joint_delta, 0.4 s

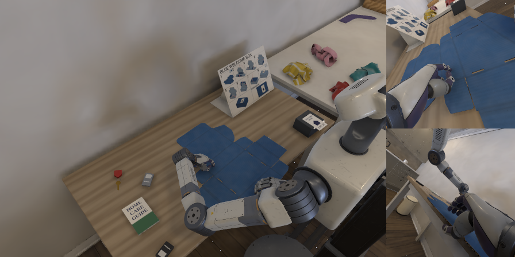R joints -24 32 -45 111 -3 15 6, 259 25 10, 45 62 -64, 38 52 77, 39, tips 15 20 124, 21 74 125, 4 74 125, -12 74 122, -28 76 109. L joints 42 32 -53 74 87 -68 -53, 533 129 8, -17 -4 -98, -20 98 -1, 0, tips 32 -78 95, 31 -110 121, 5 -40 64, -10 -38 59, -22 -37 54. Torso joints 731. Base. Camera -38 720 1169, 52 -47 -72, -66 -75 1

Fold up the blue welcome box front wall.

R508518509582512435515501t500499501i500500500m500500501r500500500 L498496497493496504496500t500500500i497500500m500500500r500500501l500500500 B500500500
